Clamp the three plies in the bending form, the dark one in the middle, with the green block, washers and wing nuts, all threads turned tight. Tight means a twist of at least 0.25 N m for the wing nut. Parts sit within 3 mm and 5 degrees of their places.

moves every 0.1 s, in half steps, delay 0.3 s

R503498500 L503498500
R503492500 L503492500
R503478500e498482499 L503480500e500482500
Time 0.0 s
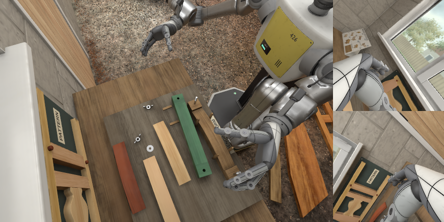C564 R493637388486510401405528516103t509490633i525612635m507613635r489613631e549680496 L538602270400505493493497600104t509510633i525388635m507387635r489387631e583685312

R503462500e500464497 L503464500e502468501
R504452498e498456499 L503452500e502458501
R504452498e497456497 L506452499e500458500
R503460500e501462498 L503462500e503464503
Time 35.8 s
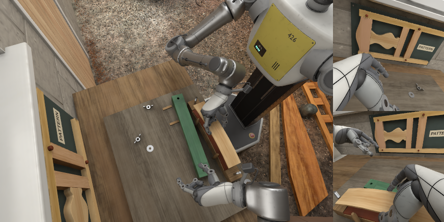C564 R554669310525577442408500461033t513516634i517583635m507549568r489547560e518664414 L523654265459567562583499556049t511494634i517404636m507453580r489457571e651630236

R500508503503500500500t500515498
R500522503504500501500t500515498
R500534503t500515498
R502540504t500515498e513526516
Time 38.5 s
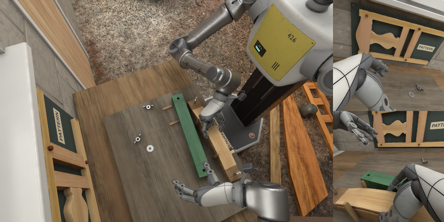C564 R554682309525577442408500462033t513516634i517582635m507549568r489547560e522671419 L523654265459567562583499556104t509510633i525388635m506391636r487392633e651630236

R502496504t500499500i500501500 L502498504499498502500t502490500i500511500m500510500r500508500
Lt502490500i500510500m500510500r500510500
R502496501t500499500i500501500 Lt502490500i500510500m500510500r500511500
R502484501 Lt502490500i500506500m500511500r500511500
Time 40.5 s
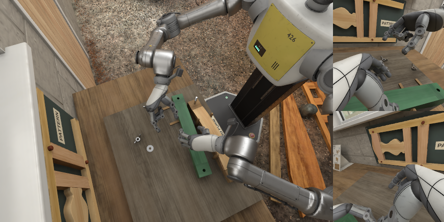C564 R501657312544570443421501439049t511506634i516596636m507547580r489543571e507650439 L529677312480573566596500528062t512488634i525410635m506410635r489410632e638646241

R465496505
R485498503500498500500
R497498503500500500500
hold
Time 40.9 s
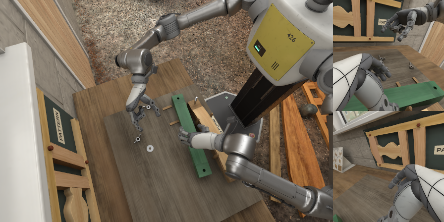C564 R485656313550567445426500433049t511506634i516596636m507547580r489544571e507650436 L529678314481573566596500527062t512488634i525410635m506410635r489410632e637648241

hold
R500498503 L500512503
L500526503
L502538504
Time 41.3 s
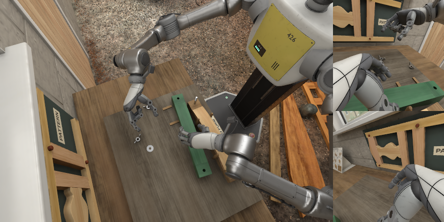C564 R484656313550567445426500433049t511506634i516596636m507547580r489544571e507649436 L529678314481572566596500527062t512488634i525410635m506410635r489410632e637648241

R503498503 L503544503498500499500
L502540501
L502530501
L500514503
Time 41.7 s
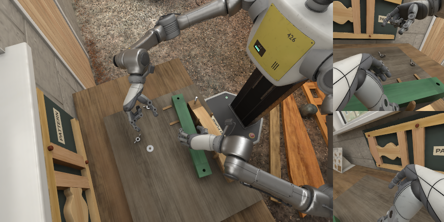C564 R484656313550567445426500433049t511506634i516596636m507547580r489544571e506649436 L529684314481573566596500527062t512488634i525410635m506410635r489410632e638650242

hold
hold
hold
Lt501496500i500504500m500503500r500503500
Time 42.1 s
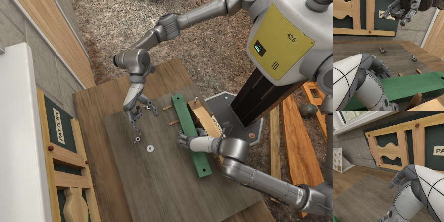C564 R484656313550567445426500433049t511506634i516596636m507547580r489544571e507649436 L529690314482573566596500527062t512488634i525410635m506410635r489410632e638654244

Lt501493500i500507500m500507500r500507500
Lt502490500i500510500m500510500r500510500
Lt500499500i500501500m500499500r500505500
Lt501487498i499505499m500501499
Lt502472495i499512498m500504498r500504499
Lt503463491i499518497m500509498r500505499
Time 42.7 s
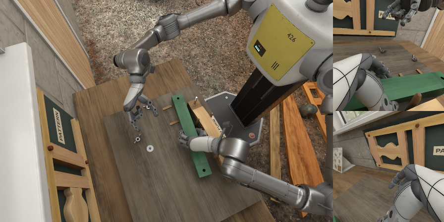C564 R484656313550567445426500433049t511506634i516596636m507547580r489544571e507649436 L529690314482573566596500527053t513485634i525415636m506415635r489416632e638654244

Lt503465491
Lt503464490i499521496m500511498r500506499
Lt503464490
Lt503464490
Lt503464490
Lt503464490
L503490503t503464490
L503476503t503464490
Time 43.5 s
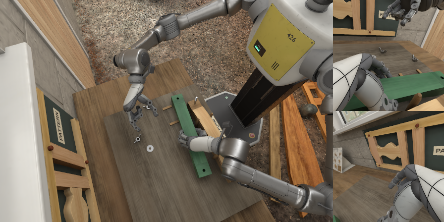C564 R484656313550567445426500433049t511506634i516596636m507547580r489544571e507649436 L529690314482573566596500527050t513482634i525416635m507415635r489416632e638654244

L503452503t503464490
L507428501500498500500t503464490
L514410499t503464490
L517400498500498500500t503464490e497456485
L523400498t503464490e503452484
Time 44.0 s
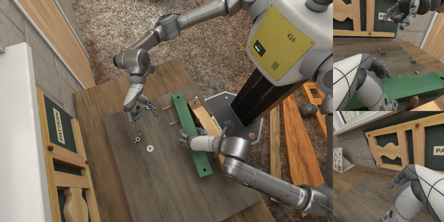C564 R484656313550567445426500433049t511506634i516596636m507547580r489544571e506649436 L530685314482573566596500527050t513482634i525416635m507416635r489416632e638651243

L529404496500496500500t503464490
L548418492500494500500t503464490
L573444487500492500500t503464490
L582478485500490500500t503464490
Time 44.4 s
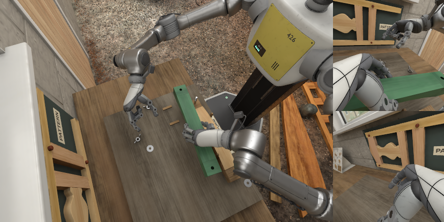C564 R484656313550567445426500433049t511506634i516596636m507547580r489544571e507649436 L533665313480573565596500529050t513482634i525416635m507416635r489416632e639641239

L577510485500490500500t503464490
L559528489500492500500t503464490
L535530495t503464490
L516520500t502464490
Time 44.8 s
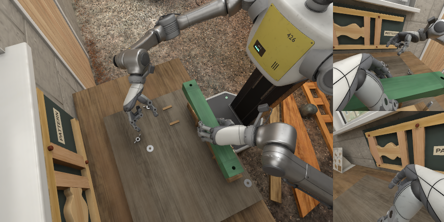C564 R484656313550567445426500433049t511506634i516596636m507547580r489544571e507649436 L546654310476573564594500535050t513482634i525416635m507416635r489416632e653627236

L506506502500500497500t502464490
L503498503t502465490
L503496503500500500500t502465490
Lt502464490
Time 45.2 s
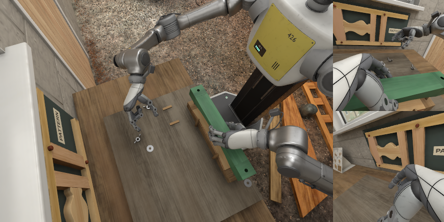C564 R484656313550567445426500433049t511506634i516596636m507547580r489544571e507649436 L555660308473573563592500539050t513482634i525416635m507416635r489416632e664622237

Lt502464490
L500500503t502464490
L500510503t502465490i498520496r501506499
L502516501502500501500t502465490
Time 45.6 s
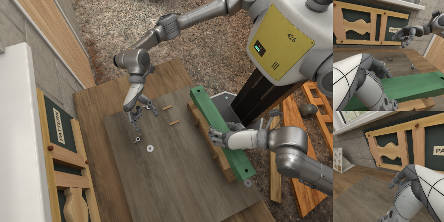C564 R484656313550567445426500433049t511506634i516596636m507547580r489544571e507649436 L555660308474573563592500539050t513482634i525416635m507416635r489416632e664622237

L503520503t502465490
L503526503t502465490r500506499
L500538503t502465490
L500546503t502465490
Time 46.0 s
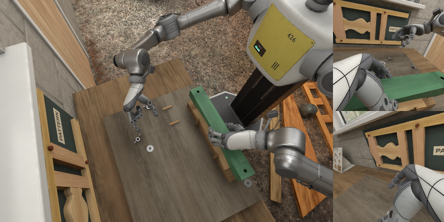C564 R484656313550567445426500433049t511506634i516596636m507547580r489544571e507649436 L555662308474573564592500539050t513482634i525416635m507416635r489416632e664624238

L502544501t502465490
L503534503t502465490
L503524503t502464490
L502514501t502464490
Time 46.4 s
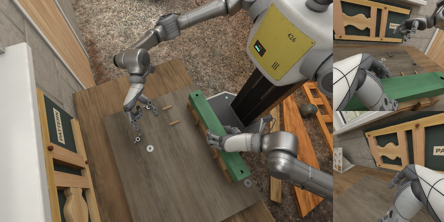C564 R484656313550567445426500433049t511506634i516596636m507547580r489544571e507649436 L555671308473572564592500539050t513482634i525416635m507416635r489416632e665631239

Lt502465490
Lt502465490
Lt502465490
Lt502465490
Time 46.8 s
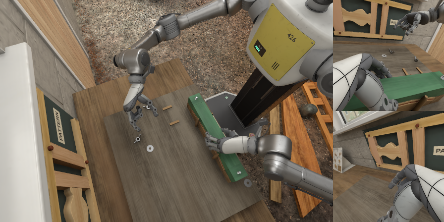C564 R484656313550567445426500433049t511506634i516596636m507547580r489544571e507649436 L555678308473572564592500539050t513482634i525416635m507416635r489416632e665635240

L502498504t501482497i499510499m500505499r500503500
Lt500501500i500501500m500501500r500501500
Li500499500m500499500r500499500
hold
L503490503t500499500i500499500m500499500r500499500
L502480501t500501500i500499500m500499500r500499500
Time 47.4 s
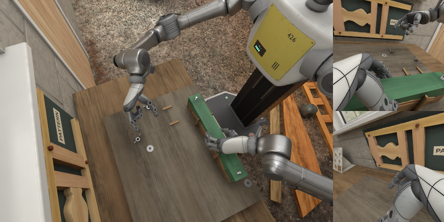C564 R484656313550567445426500433049t511506634i516596636m507547580r489544571e507649436 L555678308473572564592500539053t513484634i525415636m507415635r489415632e665635240

L500466503t499504500i500495500m500495500r500495500
L500450503t499509499i500492500m500491500r500492500
L502450504t499509500i500490500m500490500r500490500
L502460504i500494500
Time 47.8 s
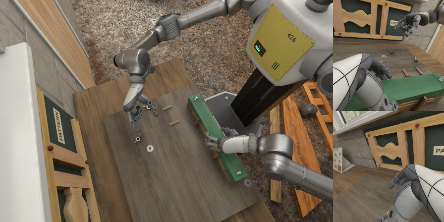C564 R484656313550567445426500433049t511506634i516596636m507547580r489544571e507649436 L555675308473572564592500539056t513485634i525414636m507413635r489414632e665634239

L502476501t500502500i500498500m500498500r500498500
L502490501m500501500
hold
hold
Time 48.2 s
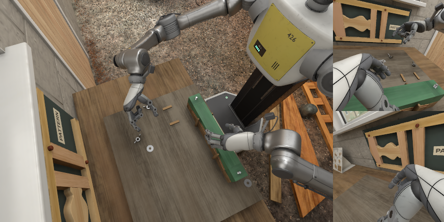C564 R484656313550567445426500433049t511506634i516596636m507547580r489544571e507649436 L555666308473572564592500539075t511495634i525404636m507403635r489403632e664627238

hold
Rt500499500i500503500
Rt499494500i500508500
Rt498488500i500513500
Rt498486499i500513499
hold
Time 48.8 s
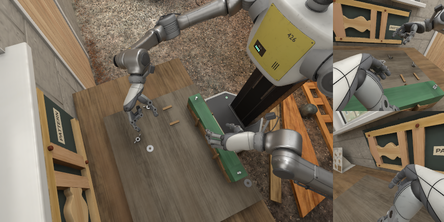C564 R484656313550567445426500433050t511505634i516597636m507547580r489544571e507649436 L555665308473572564592500539074t511494634i525404636m507404635r489404632e664626238

hold
hold
hold
hold
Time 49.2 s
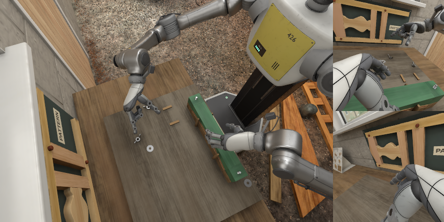C564 R484656313550567445426500433072t509490633i516610635m507547580r489544571e507649436 L555665308473572564592500539074t511494634i525404636m507404635r489404632e664626238

Lt500502500i499498500m499506499r500501499
Lt499506501i496492501m499524490r499519495
Lt498512500i494488500m499544467r499543477
Lt498513499i493488498m501540452r500548452
Li495493498m501521459r501530449
Lt499505499m501505478r502510469
hold
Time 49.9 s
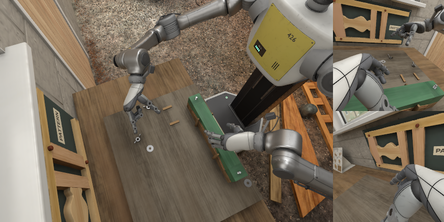C564 R484656313550567445426500433072t509490633i516610635m507547580r489544571e507649436 L555665308473572564592500539071t510501634i521395636m506432622r488427624e664626238

Lr500500495
Lm500500499r500499496
hold
R501504498503500503500t501505501i500497501 L498490499t501493501i500507501
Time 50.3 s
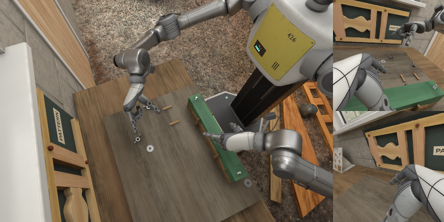C564 R484656313550567445426500433072t509490633i516610635m507547580r489544571e507649436 L555665308473572564592500539074t509510633i516388634m506453581r489457576e664626238

R501518493511500509500t501509501i500494501 L495476493t502490501i500511501
R503532487517500517500t502511500i500491500 L496472473494498498500t502488501i500512501
R504542480522500521500t502510500i500490500 L505478447485496493500t502489500i500511499
R503546477525500523500t502509499i500491499 L514488426478494489500t502490498i500510496
